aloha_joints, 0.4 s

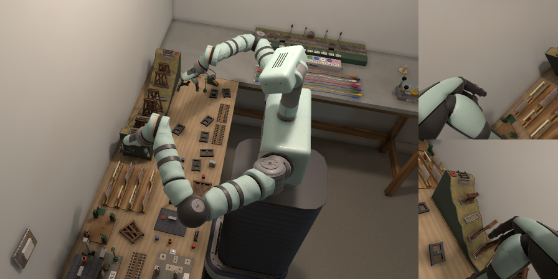R joints 44 82 -27 130 94 -86 69, 430 -262 231, 0 0 -100, 97 26 0, 49, tips 13 -3 104, 12 82 105, 5 36 62. L joints 87 69 -57 108 103 -100 90, 523 203 326, 0 0 -100, -100 0 0, 61, tips 13 10 103, 13 -89 104, 5 -37 63. Torso joints 295. Base. Camera 188 978 1394, 6 -64 -76, -98 -18 7
[1.525, 1.206, -1.003, 1.892, 1.802, -1.753, 1.575, 0.75, 0.013, 0.010, 0.103, 0.013, -0.089, 0.104, 0.005, -0.037, 0.063, 0.759, 1.440, -0.468, 2.273, 1.649, -1.493, 1.198, 0.61, 0.013, -0.003, 0.104, 0.012, 0.082, 0.105, 0.005, 0.036, 0.062, 0.295, 0.000, 0.000, 0.000]

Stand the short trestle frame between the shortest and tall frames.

[1.364, 1.230, -0.900, 1.886, 1.830, -1.632, 1.267, 0.75, 0.013, 0.010, 0.103, 0.013, -0.089, 0.104, 0.005, -0.037, 0.063, 0.762, 1.440, -0.468, 2.274, 1.650, -1.495, 1.200, 0.61, 0.012, -0.003, 0.105, 0.012, 0.082, 0.105, 0.005, 0.036, 0.062, 0.295, 0.000, 0.000, 0.000]
